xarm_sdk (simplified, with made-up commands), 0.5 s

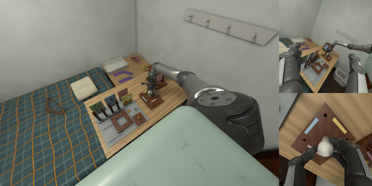R 532 -471 98, -1 0 -100, 75 -66 0, 41, tips 0 -29 145, 23 19 145, 0 30 147, -23 19 145. L 374 317 579, 51 -85 -9, -78 -51 38, 126, tips 0 76 145, 23 -74 147, 0 -74 147, -23 -74 147. Base. Head -35 53. Camera 115 -42 868, 49 -34 -80, -57 -82 0
right.set_servo_cartesian([532.4, -470.6, 98.3, -179.7, 0.6, 48.8])
right.set_gripper_position(278)
right.move_thumb(0.0, -29.1, 144.7)
right.move_index(23.0, 18.5, 144.9)
right.move_middle(0.0, 29.8, 146.9)
right.move_ring(-23.0, 18.9, 144.8)
left.set_servo_cartesian([374.0, 317.1, 579.3, 103.4, -67.3, 18.6])
left.set_gripper_position(850)
left.move_thumb(0.0, 75.7, 144.9)
left.move_index(23.0, -74.1, 146.5)
left.move_middle(0.0, -74.1, 146.5)
left.move_ring(-23.0, -74.1, 146.5)
base.move(0.0, 0.0, 0.0)
head.move(-34.9, 53.1)

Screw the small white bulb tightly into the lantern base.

right.set_servo_cartesian([532.0, -470.8, 98.4, -179.6, 0.2, 102.4])
right.set_gripper_position(373)
right.move_thumb(0.0, -37.9, 144.7)
right.move_index(23.0, 33.1, 146.1)
right.move_middle(0.0, 35.0, 146.9)
right.move_ring(-23.0, 32.3, 145.8)
left.set_servo_cartesian([373.8, 316.7, 579.5, 103.4, -67.3, 18.6])
base.move(0.0, 0.1, 0.0)
head.move(-34.8, 53.0)
